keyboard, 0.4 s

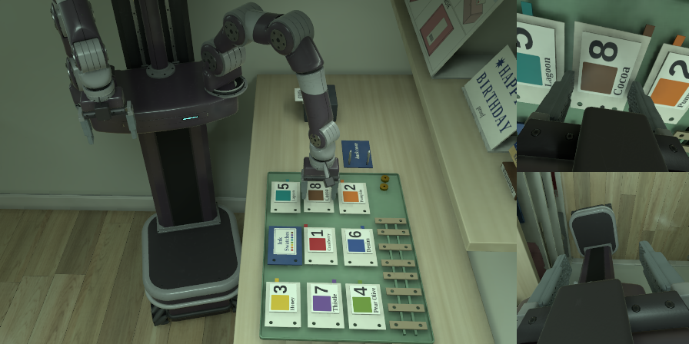R -383 814 1007, 0 100 0, -98 0 -17, 94. L 145 1090 1060, -1 100 1, 100 1 -5, 74. Base. Camera 1122, -2 69 73, 100 3 0

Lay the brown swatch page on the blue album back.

L> f4
